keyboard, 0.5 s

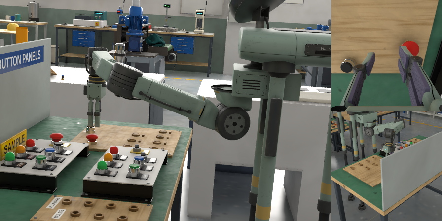R -243 454 1927, 0 100 -1, -12 -1 -99, 46. Base. Camera 532, 1 20 98, 100 -6 0

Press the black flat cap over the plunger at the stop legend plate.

> a30 f17 w95
